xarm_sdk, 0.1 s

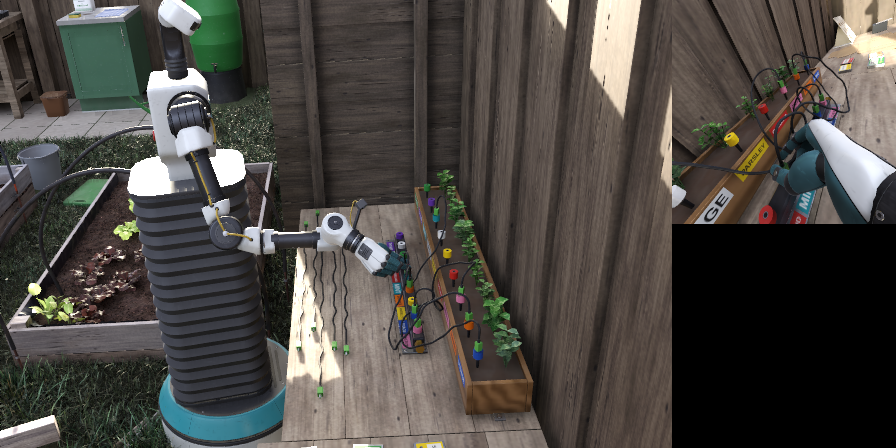R 547 -506 84, 84 1 -54, 3 -100 3, 3, tips 20 35 123, 16 61 125, 7 45 62, -10 43 56, -22 42 51. Base. Camera 118 -2049 1066, 14 87 -47, 98 -19 -6
arm.set_servo_cartesian([546.9, -506.3, 84.2, 176.5, -57.4, 4.6])
arm.set_gripper_position(27)
arm.move_thumb(19.9, 35.1, 123.5)
arm.move_index(16.2, 61.4, 124.7)
arm.move_middle(6.7, 44.9, 62.5)
arm.move_ring(-10.0, 43.0, 55.8)
arm.move_little(-22.0, 42.1, 50.5)
base.move(0.0, 0.0, 0.0)

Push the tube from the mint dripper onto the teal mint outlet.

arm.set_servo_cartesian([547.6, -506.9, 89.4, 179.6, -58.1, 1.9])
arm.set_gripper_position(41)
arm.move_thumb(17.9, 32.1, 123.5)
arm.move_index(16.2, 61.2, 124.6)
arm.move_middle(6.7, 43.9, 66.5)
arm.move_ring(-10.0, 42.0, 59.8)
arm.move_little(-22.0, 40.1, 53.5)
base.move(-0.1, -0.1, 0.0)
